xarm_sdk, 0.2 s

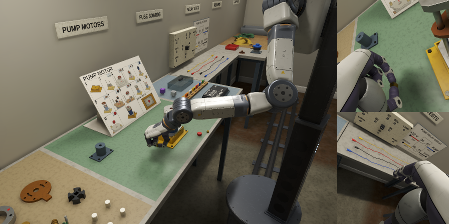R 305 -469 497, 0 0 -100, 100 0 0, 96, tips 15 -12 123, 21 106 124, 4 106 125, -13 107 122, -28 104 102. L 279 658 41, 0 0 -100, -90 -44 0, 0, tips 18 -34 106, 20 -54 108, 6 -44 63, -10 -41 57, -22 -41 52. Camera -264 1165 608, 60 -64 -48, -73 -69 0
right.set_servo_cartesian([305.3, -468.8, 496.5, 180.0, 0.0, 90.0])
right.set_gripper_position(850)
right.move_thumb(14.9, -12.0, 123.1)
right.move_index(21.1, 105.7, 124.2)
right.move_middle(3.9, 106.3, 125.3)
right.move_ring(-12.6, 106.7, 121.6)
right.move_little(-28.1, 104.4, 102.2)
left.set_servo_cartesian([278.6, 657.8, 41.2, -180.0, -0.1, -63.9])
left.set_gripper_position(0)
left.move_thumb(17.6, -34.1, 106.4)
left.move_index(20.2, -54.2, 108.3)
left.move_middle(6.4, -44.0, 63.3)
left.move_ring(-9.6, -41.5, 56.8)
left.move_little(-21.8, -40.9, 51.7)

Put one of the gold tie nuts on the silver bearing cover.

right.set_servo_cartesian([305.0, -469.5, 496.3, 180.0, 0.0, 90.0])
left.set_servo_cartesian([284.8, 639.8, 94.0, -180.0, -0.1, -57.3])
left.move_thumb(17.9, -39.6, 103.1)
left.move_index(20.5, -45.7, 103.2)
left.move_ring(-9.7, -42.0, 56.4)
left.move_little(-21.7, -41.6, 50.9)
